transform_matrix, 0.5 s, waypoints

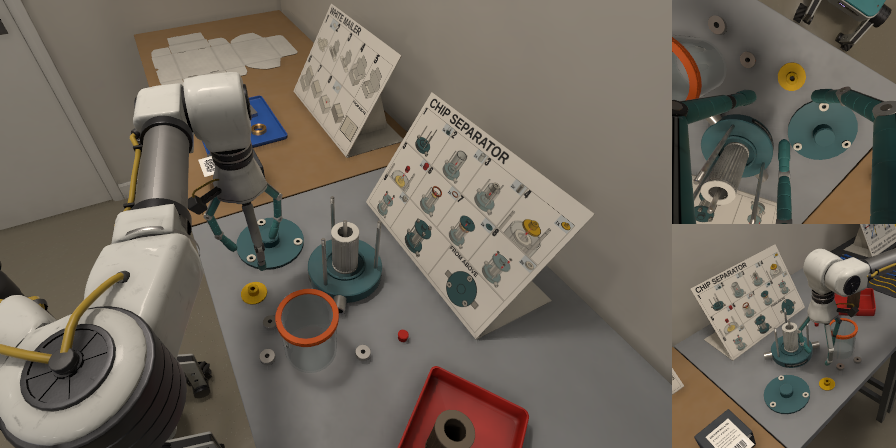R 484 -147 136, 1 0 -100, 4 100 0, 72, tips 0 -43 199, 37 21 199, -36 21 199. Base. Camera 421 -658 705, 28 64 -72, 91 -41 -1
matrix: -0.999 0.041 0.006 0.484 0.041 0.999 -0.003 -0.147 -0.006 -0.002 -1.000 0.136; gripper: 0.072; thumb: 0.000 -0.043 0.199; index: 0.037 0.021 0.199; middle: -0.036 0.021 0.199
base: 0.000 0.000 0.000

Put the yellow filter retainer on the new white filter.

matrix: -0.999 0.040 0.001 0.462 0.040 0.999 0.001 -0.144 -0.001 0.001 -1.000 0.047; index: 0.036 0.021 0.200
